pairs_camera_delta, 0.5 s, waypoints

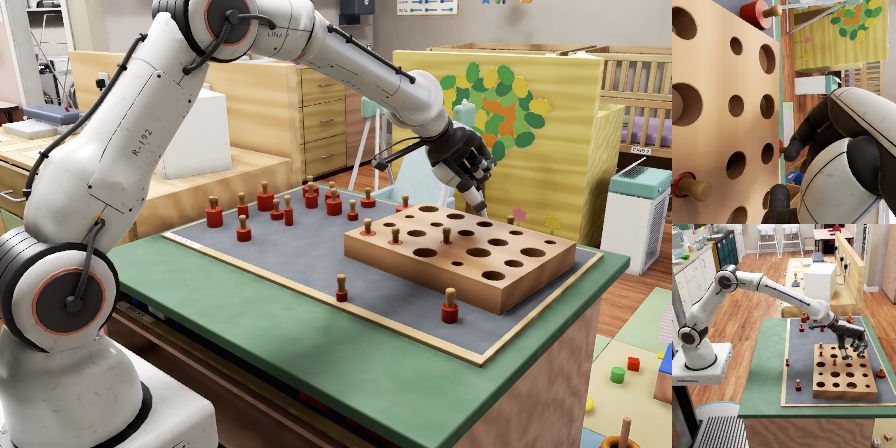R 288 -30 1160, 61 78 12, 12 -24 96, 17, tips 24 39 154, 24 94 156, 9 62 105, -14 57 94, -30 55 85. Base. Camera 494, -3 -94 -35

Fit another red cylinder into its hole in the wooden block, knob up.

position x=+72 y=-19 z=+66 rotation rx=+3.1 ry=-29.9 rz=-15.4 grip=+1 thumb thumb_x=+0 thumb_y=+0 thumb_z=+0 index index_x=+0 index_y=+0 index_z=+0 middle middle_x=+0 middle_y=+0 middle_z=+0 ring ring_x=+0 ring_y=+0 ring_z=+0 little little_x=+0 little_y=+0 little_z=+0 | base forward=+0 left=+0 turn_left=+0.0
